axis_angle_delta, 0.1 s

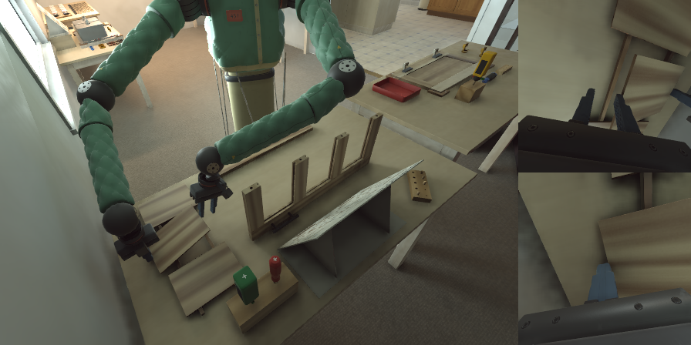R 914 -410 24, 0 -1 -100, -53 85 -1, 0. L 792 -215 75, 15 -24 -96, 51 -81 28, 33. Base. Camera 1365 -35 782, -72 2 -69, 9 99 -7

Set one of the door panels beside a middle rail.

right position: 0.0 0.2 -0.5; rotation: 0.71 0.59 0.38 0.3; gripper: 0.0
left position: 0.6 -1.0 1.9; rotation: -0.86 -0.50 0.00 8.8; gripper: 3.4
base: 0.0 0.0 0.0
